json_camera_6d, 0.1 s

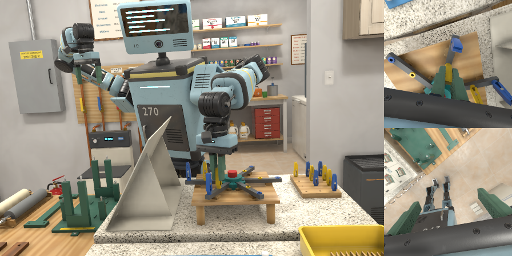R -447 -204 1359, 6 98 18, -87 -4 50, 110. L 76 138 905, 6 98 18, -82 -5 57, 11. Base. Camera 1336, -6 -98 -18
{"right": {"position": [-0.447, -0.204, 1.359], "rotation": [-0.497, 0.189, -0.847, -0.866, -0.041, 0.499], "gripper": 0.110}, "left": {"position": [0.076, 0.138, 0.905], "rotation": [-0.564, 0.184, -0.805, -0.823, -0.051, 0.565], "gripper": 0.011}, "base": [0.000, 0.000, 0.000]}

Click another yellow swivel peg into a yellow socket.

{"right": {"position": [-0.448, -0.204, 1.360], "rotation": [-0.497, 0.188, -0.847, -0.866, -0.041, 0.499], "gripper": 0.110}, "left": {"position": [0.075, 0.135, 0.905], "rotation": [-0.564, 0.185, -0.805, -0.824, -0.051, 0.565], "gripper": 0.000}, "base": [0.000, 0.000, 0.000]}
